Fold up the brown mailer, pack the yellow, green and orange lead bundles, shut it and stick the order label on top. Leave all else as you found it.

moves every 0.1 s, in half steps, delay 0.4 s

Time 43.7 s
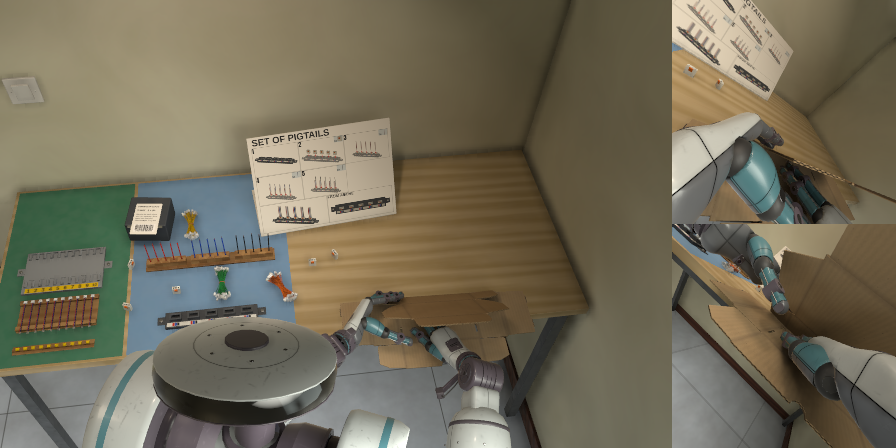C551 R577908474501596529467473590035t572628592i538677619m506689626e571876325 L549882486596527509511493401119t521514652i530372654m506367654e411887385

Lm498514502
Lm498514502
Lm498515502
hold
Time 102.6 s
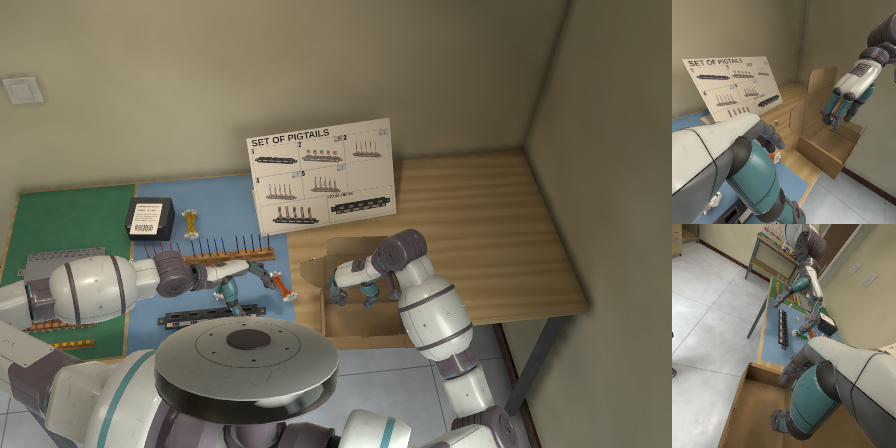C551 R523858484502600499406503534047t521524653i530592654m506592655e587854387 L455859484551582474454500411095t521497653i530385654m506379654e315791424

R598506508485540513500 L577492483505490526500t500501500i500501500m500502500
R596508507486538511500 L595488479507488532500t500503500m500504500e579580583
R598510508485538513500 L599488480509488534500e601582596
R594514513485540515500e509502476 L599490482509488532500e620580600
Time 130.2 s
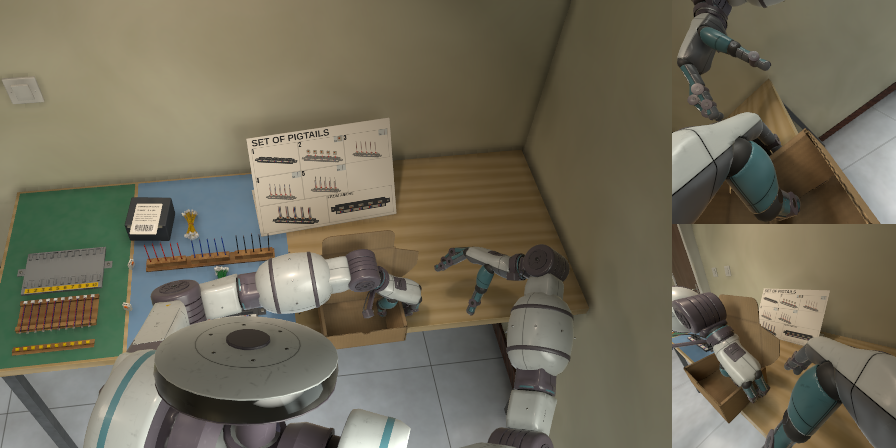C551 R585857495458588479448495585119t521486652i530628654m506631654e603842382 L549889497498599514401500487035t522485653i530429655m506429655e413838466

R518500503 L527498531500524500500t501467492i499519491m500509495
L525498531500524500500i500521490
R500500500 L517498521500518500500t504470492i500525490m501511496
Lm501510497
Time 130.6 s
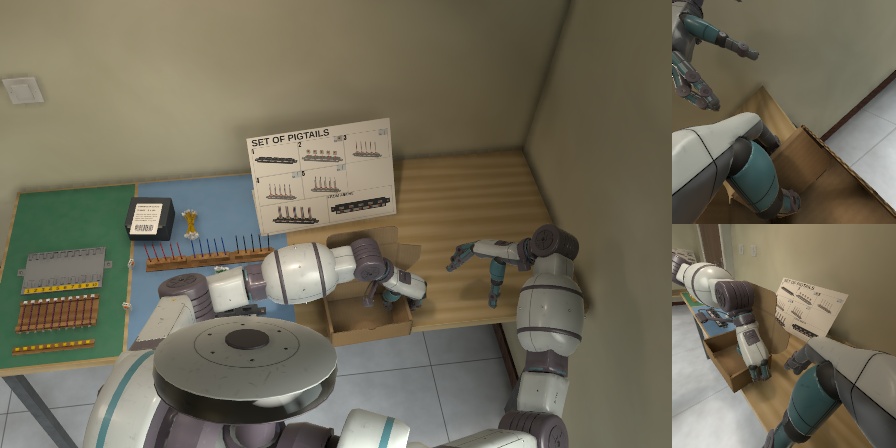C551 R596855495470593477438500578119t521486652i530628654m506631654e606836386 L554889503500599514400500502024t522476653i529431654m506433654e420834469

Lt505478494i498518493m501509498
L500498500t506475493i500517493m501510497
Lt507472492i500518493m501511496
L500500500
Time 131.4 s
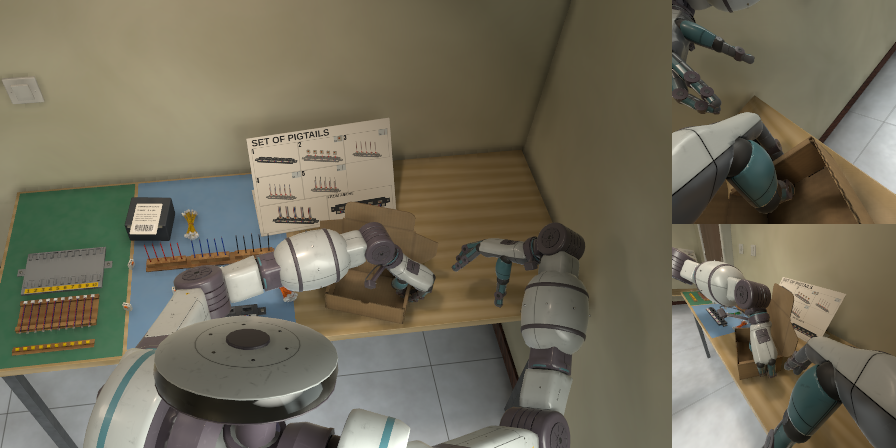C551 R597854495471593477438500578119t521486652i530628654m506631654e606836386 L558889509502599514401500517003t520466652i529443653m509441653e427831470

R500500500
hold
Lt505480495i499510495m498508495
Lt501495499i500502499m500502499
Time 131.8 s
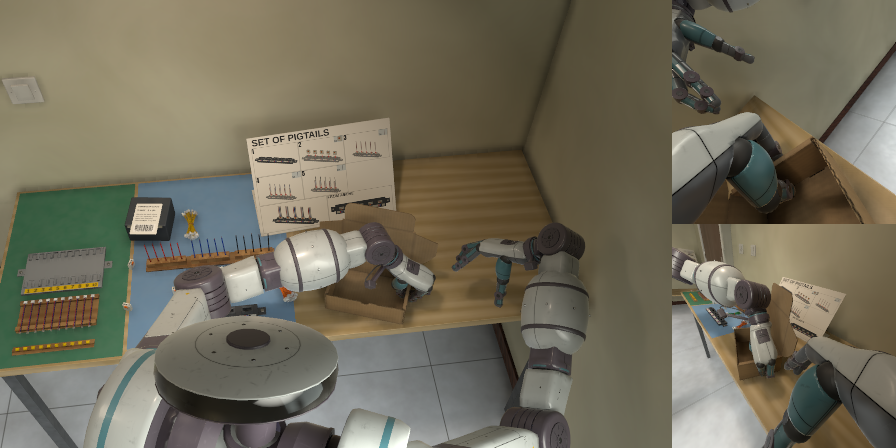C551 R597854495471593477438500578119t521486652i530628654m506631654e606836386 L558889509502599514401500517003t520467653i529444653m509442653e427831470

L500498500t501500500i501500500m501500500
Lt501500500i502500500m502499500
Lt500500499i501499500m501499500
Lt500500499i500499500m500498500
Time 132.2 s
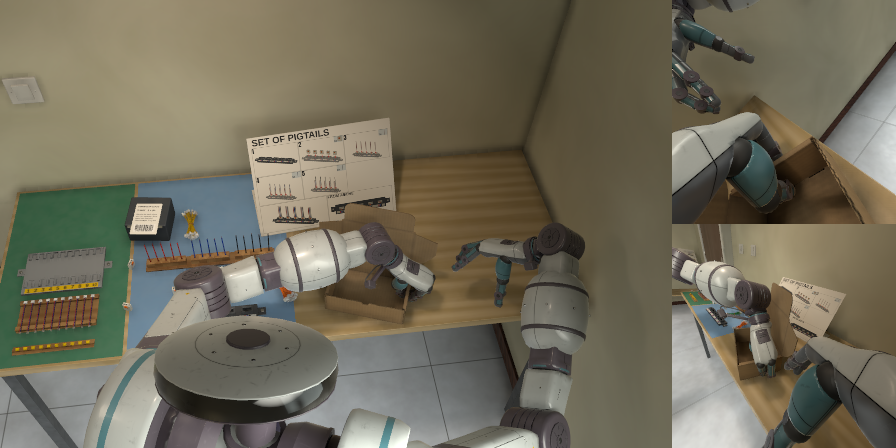C551 R597854495471593477438500578119t521486652i530628654m506631654e606836386 L558889509502599514401500517004t519467653i527443653m507442653e427831470

Lt500502499i500496500m501495500
Lt501503500i500487501m500488501
L496486498500504502500t502506501i500480502m500483501
L486448491498512506500t501504501i500482501m497485501
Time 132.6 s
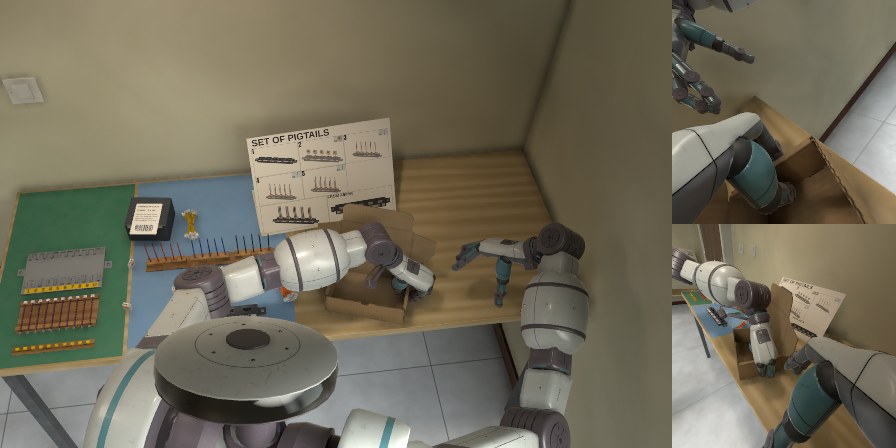C551 R597854495471593477438500578119t521486652i530628654m506631654e606836386 L558889509502599514401500517009t520470653i529442653m510440653e427831470

L478412491496516512500t501501501i500487501m498488501e497446530
L478400499495510524500t500498500m497493500e517424537
L478416505495502532500t500497500e535422533
L472456507495498534500t500497500
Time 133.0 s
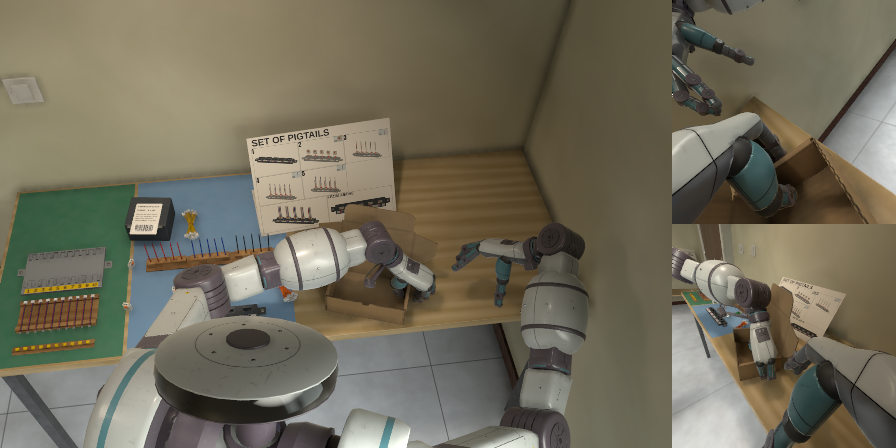C551 R597854495471593477438500578119t521486652i530628654m506631654e606836386 L558887508501599514402499519028t521474653i529426654m510426654e427831470

L468496507497498528500t500497500
L478520503497498516500t500497500
L490522504t500497500
L496520500t500497500
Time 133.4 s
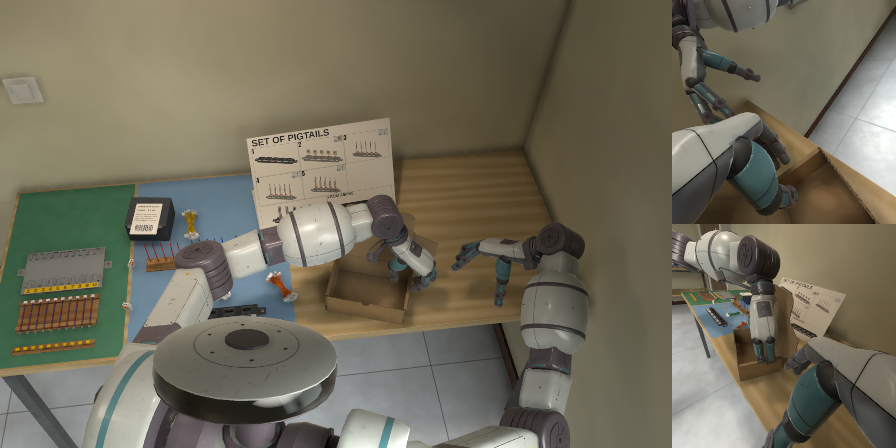C551 R597854495471593477438500578119t521486652i530628654m506631654e606835386 L551868508483598511405480525035t521472653i529417655m506417654e430814478

L498518500
L498522500
L498526500i501498500m500499502
Li501496500m500497502
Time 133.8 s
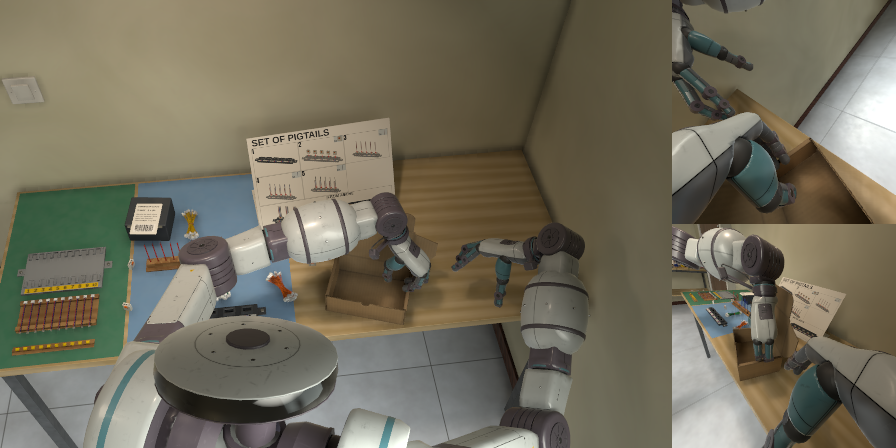C551 R597854495471593477438500578119t521486652i530628654m506631654e606835386 L548872508476597510406474524031t521469653i529418655m506417654e431815478

Lm500495503
Li501493501m500493503
Li501492502m499493504
Lm499492504
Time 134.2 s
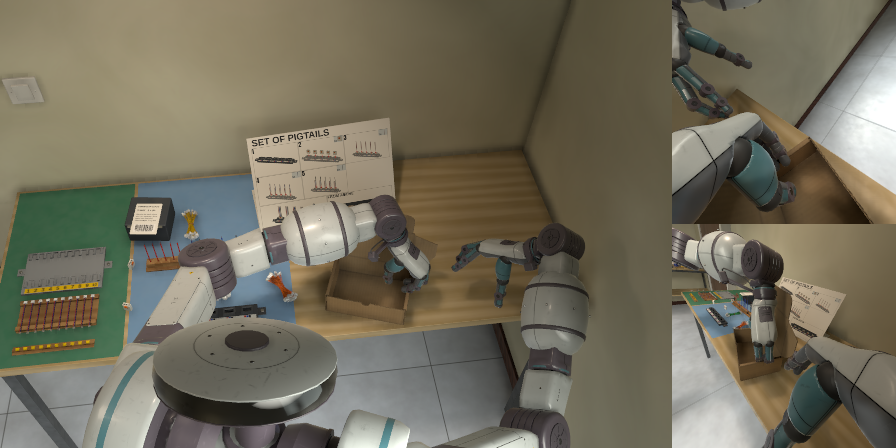C551 R597854495471593477438500578119t521486652i530628654m506631654e606835386 L548873508477597510406475524026t521468653i529421654m506421652e431816477

L498514500i500491502m499491504
L500498500m499491504
L500480500500500502500i500491502m500491504
L500464500504500494500m500493503
L498460500508500488500i500502500m500499500
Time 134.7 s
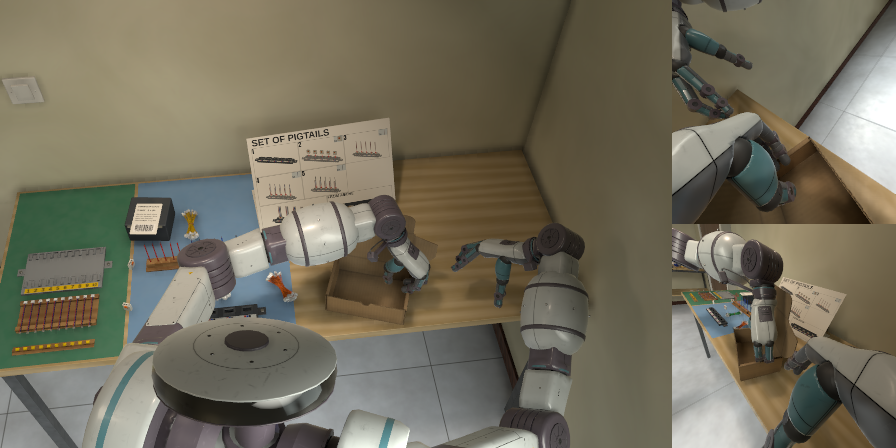C551 R597854495471593477438500578119t521486652i530628654m506631654e606836386 L548873508478597510406476524028t521468653i530419654m506420653e431816477

L496476498i500505499m500504498
L496494498i500505499m500505497
Li500503499m500504498
hold
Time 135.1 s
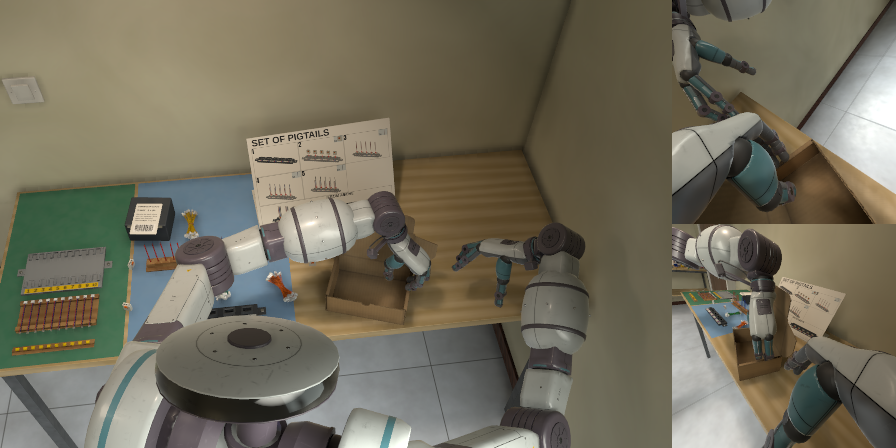C551 R597854495470593477438500578119t521486652i530628654m506631654e606835386 L548866508481597513405479523036t521468653i530411656m505411657e427814478

hold
R500468500 L464478487498490488500t500501500i500499500m500499500e434504502
R500440498 L425454477497480476500t500505500i500495500m500495500
R496448498 L398442488497476478500t500508500i500492500m500492500
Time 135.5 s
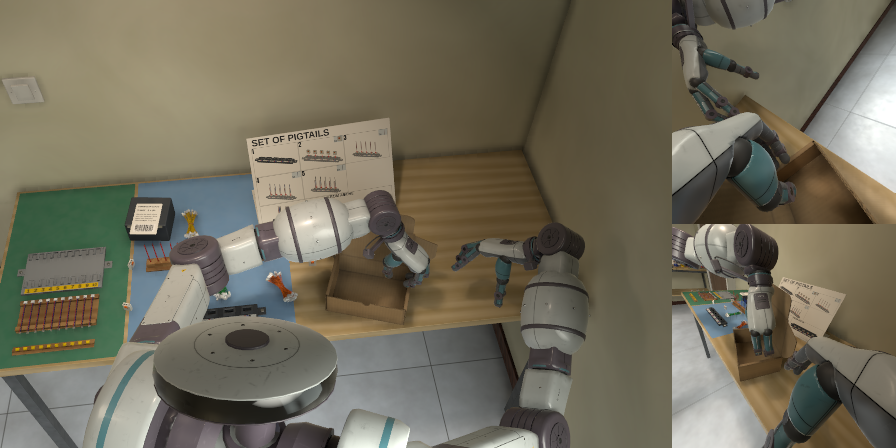C551 R597854495471593477438500578119t521486652i530628654m506631654e606835386 L548866508482597514405479523031t521468653i530417654m505416655e426814478

L392442502495476486500t500510500i500490500m500490500
L391444512492478492500t500510500i500490500m500490500
L393444518492478496500e391476484
L393442518492478496500e395470482
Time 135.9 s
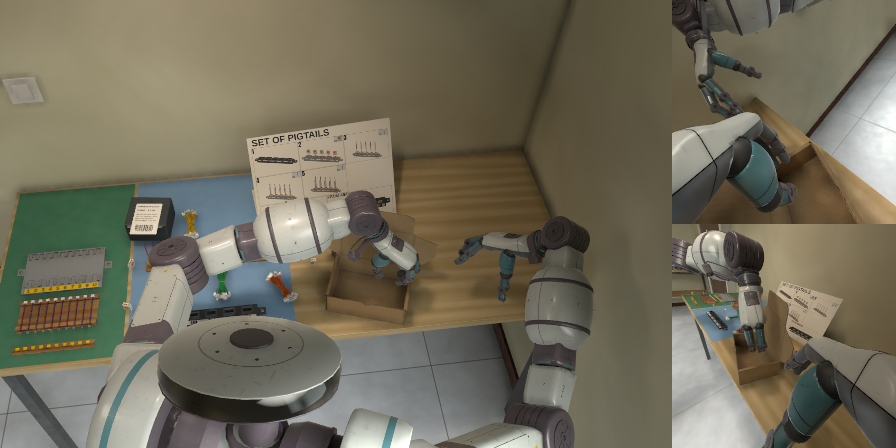C551 R597846495471593477438500578119t521486652i530628654m506631654e608833387 L535858505492599511401491512040t521472653i530412654m505411655e407816477

L389440518492478496500e399470476
L385442516492476496500e401470470
L391442516492478496500e405468469
R500502500 L411456513494482496500
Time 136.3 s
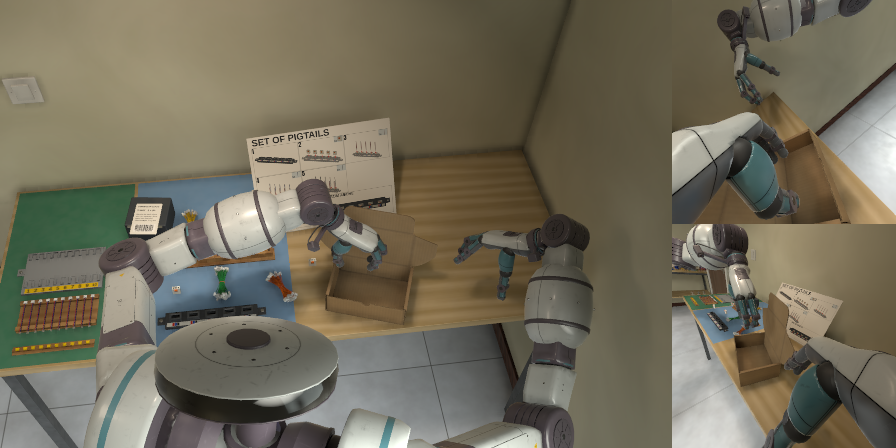C551 R598846495470593477438500578119t521486652i530628654m506631654e608833387 L512845508496600506400497496059t521482653i530402654m505402655e383812474

L438470510496488498500
L470484507498494500500
L492496504
hold
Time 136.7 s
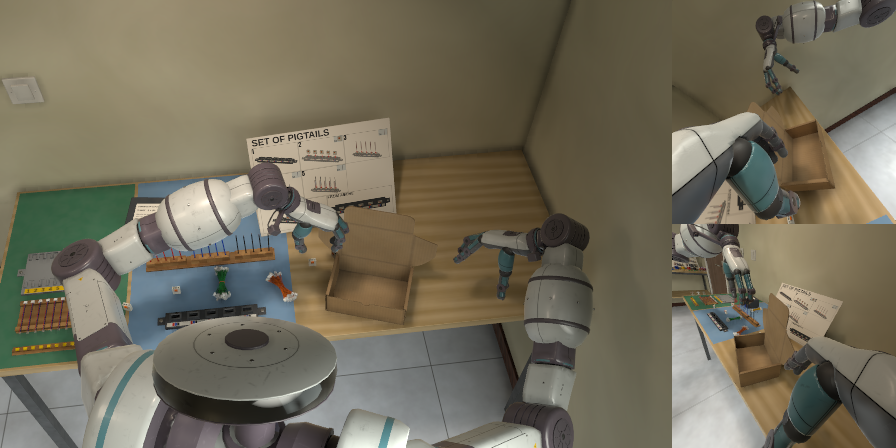C551 R597846495471593477438500578119t521486652i530628654m506631654e608833387 L492834511500600502402500482060t521482653i530402654m505402655e366807469

hold
hold
B496504499
B490511498
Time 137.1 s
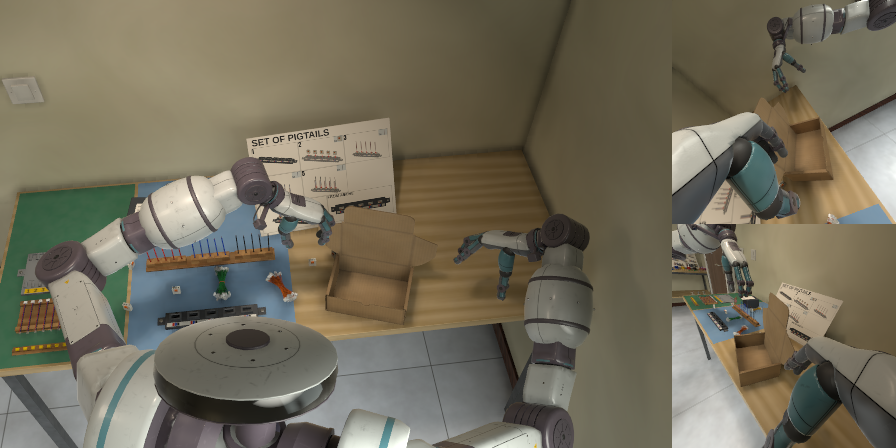C551 R597846495471593477438500578119t521486652i530628654m506631654e608833387 L486831512500600500403501478060t521482653i530402654m505402655e359805466

B483519497
B477526496
B472530495
B471532495
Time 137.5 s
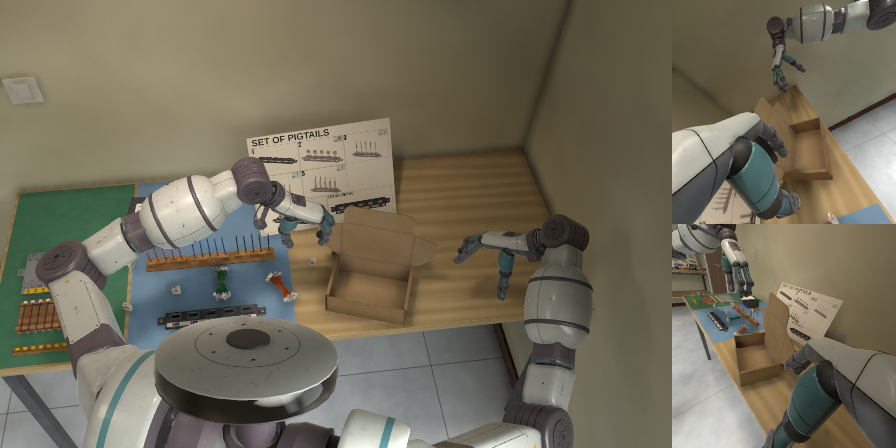C551 R597846494470593477438500579119t521486652i530628654m506631654e607833387 L486832512500600500402500478060t521482653i530402654m505401655e359804466

B472532495
B474529495
B478524496
B484517497
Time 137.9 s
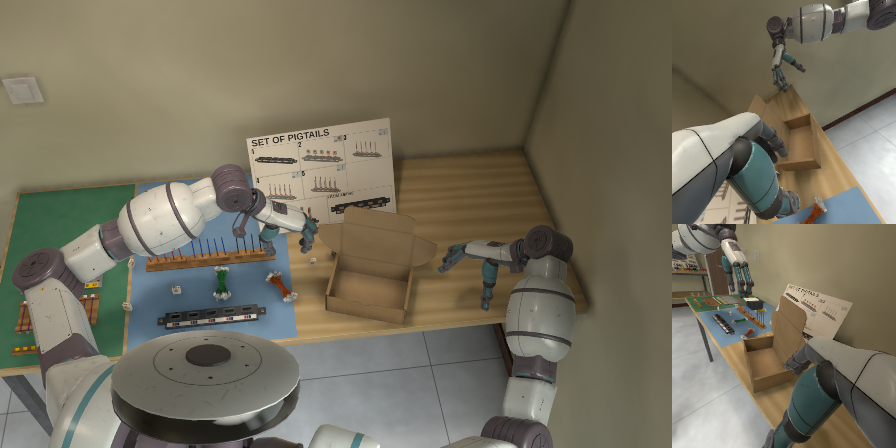C551 R584846486470593477439500579119t521486652i530628654m506631654e595833379 L473831504500600500402500479060t521482653i530402654m505401655e348804461

B491510499
hold
hold
hold
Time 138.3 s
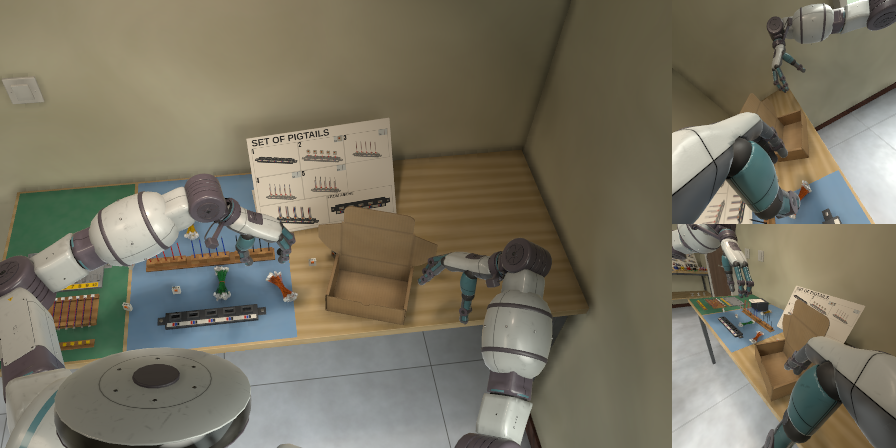C551 R571845477470593478440500580119t521486652i530628654m506631654e580833370 L460831497500600501402500480060t521482653i530402654m505401655e334805456

hold
hold
hold
hold
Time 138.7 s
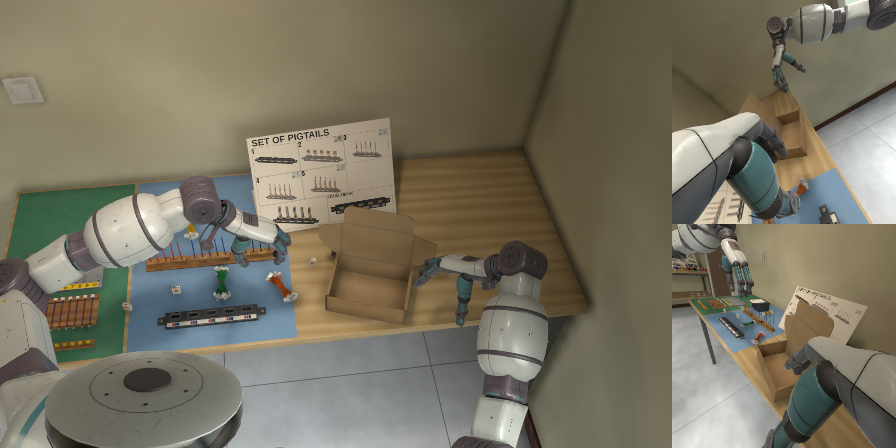C551 R570846477470593477440500580119t521486652i530628654m506631654e577833369 L460832497500600500402500480060t521482653i530402654m505401655e331805454

hold
hold
hold
R498506498 L498506500e502514500
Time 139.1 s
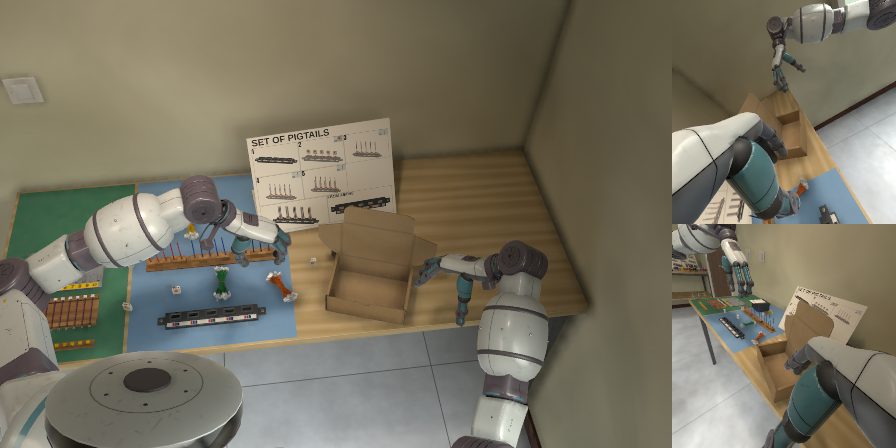C551 R570846477470593478440500580119t521486652i530628654m506631654e577833369 L459831497500600500402500480060t521482653i530402654m505401655e331804454

R498526498498500500500e498526502 L498526498498500500500e510548498
R500548498e500550502 L500548498e514584501
R500556500498500502500e502562504 L502556500e516596503
R500556502e504562502 L502554502e516594503
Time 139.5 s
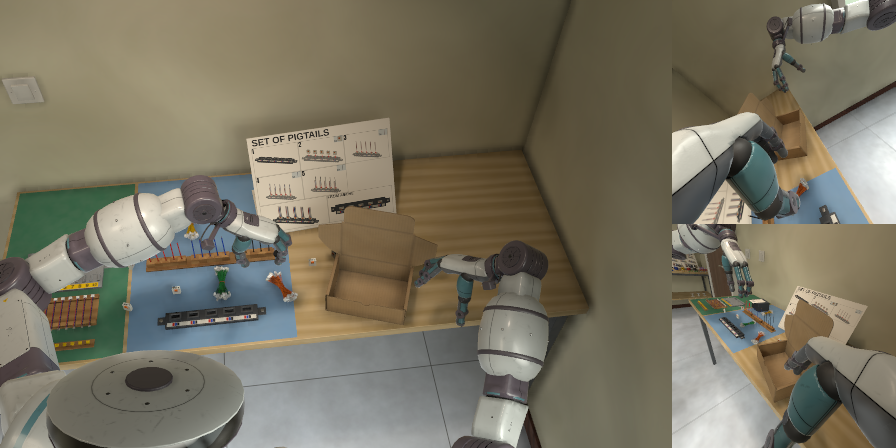C551 R570846477470593478440500580119t521486652i530628654m506631654e577833369 L459831497500600501402500480060t521482653i530402654m505401655e331805454

R500544502e504554504 L502542500e516582503
R500536498e504550502 L500538500e514572505
R500530500502500500500e506548502 L498532500e514566505
R502526502e506544504 L500526500e514562507
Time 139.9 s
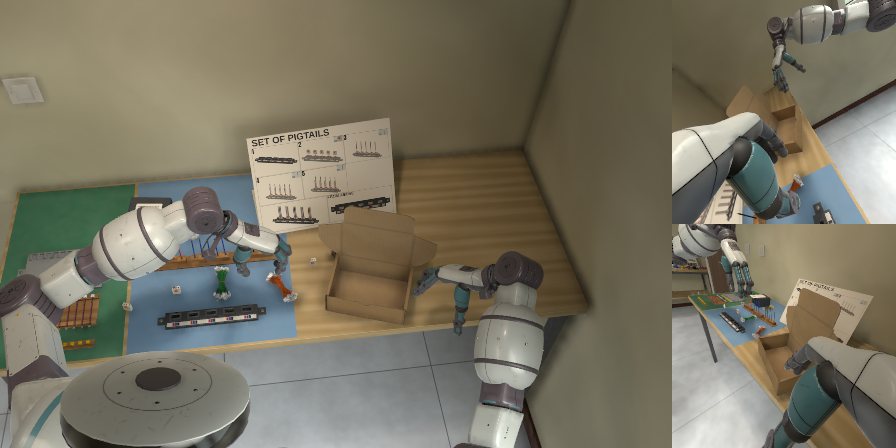C551 R570858476469592476440501580119t521486652i530628654m506631654e577846369 L459843497500600499402500480060t521482653i530402654m505401655e334825454

R502514502502500498500e506536506 L502516502502500500500e516554507
R502500502e504514504 L500502502e512530504
R500494500
hold
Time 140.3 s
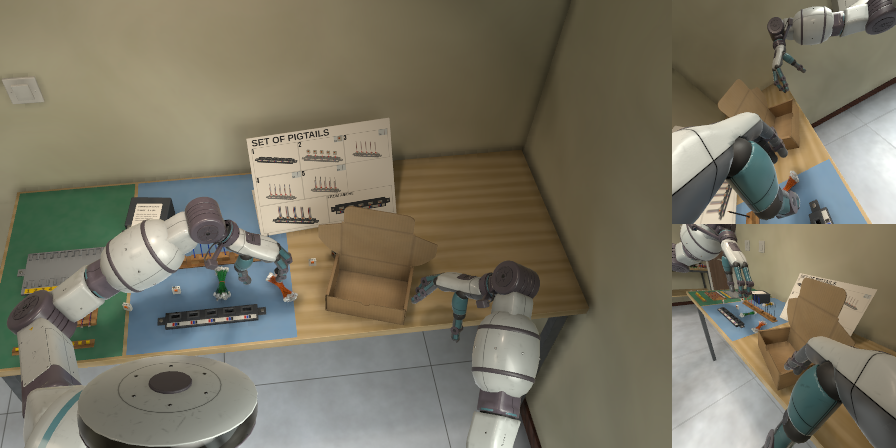C551 R570865476469592477440500580119t521486652i530628654m506631654e578854369 L459850497500600499402500480060t521482653i530402654m505401655e336836454

L500504498
hold
R508496504504506496500 L489504518
R530476513517524483500 L460508557500502502500
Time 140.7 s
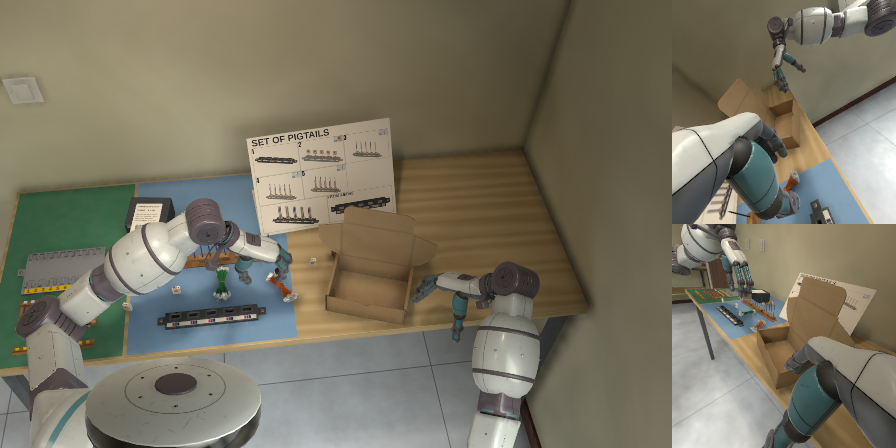C551 R570865477470593478440500580119t521486652i530628654m506631654e579858370 L459851497500600501402500480060t521482653i530402654m505401655e338844455

R547458520529538471500 L433510590500502504500
R553452522531542465500 L422510601498504506500
R547458520527538467500 L424512603498504506500
R531474515517526477500 L426512605500502506500
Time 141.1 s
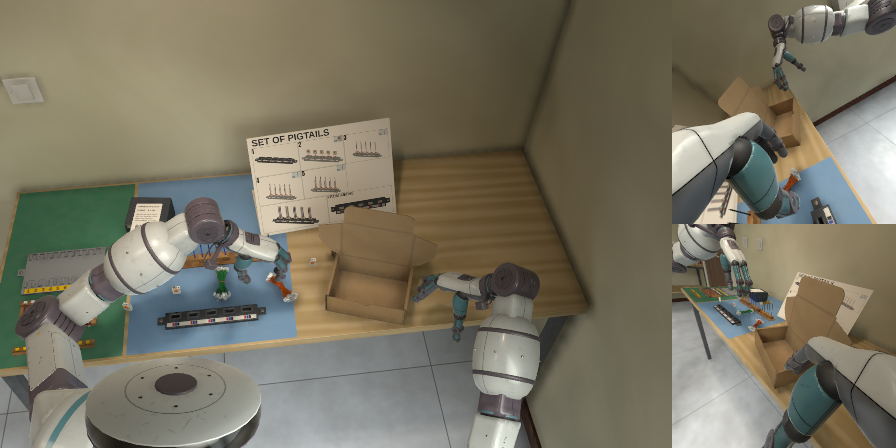C551 R571865478472594481444500583119t521486652i530628654m506631654e579858369 L457851500500600500402500481060t521482653i530402654m505401655e338843455

R516490509508514488500 L426514605500502506500
L426512605500504504500
R502498500502500498500 L426512603500504506500
L426510601502502506500
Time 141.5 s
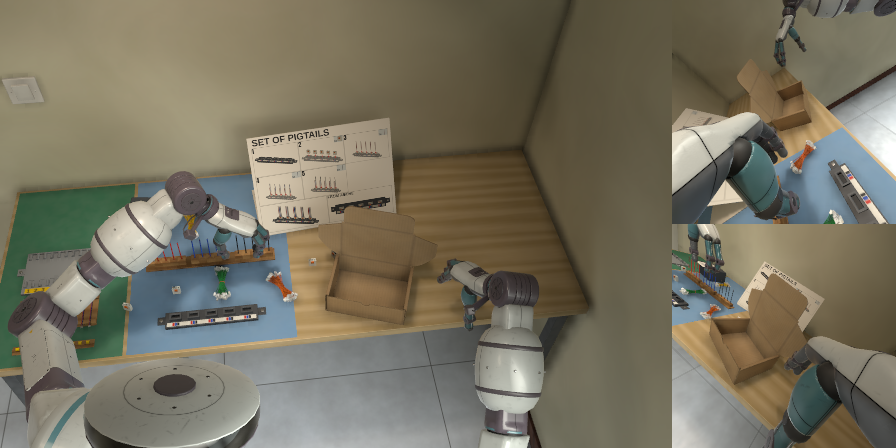C551 R583855483495600507469492595119t521486652i530628654m506631654e584857359 L439854524496600499401496483060t521482653i530402654m505401655e335838456

L426510601502502506500
L424512603502502506500
L430510598502504506500
L441508584502502506500
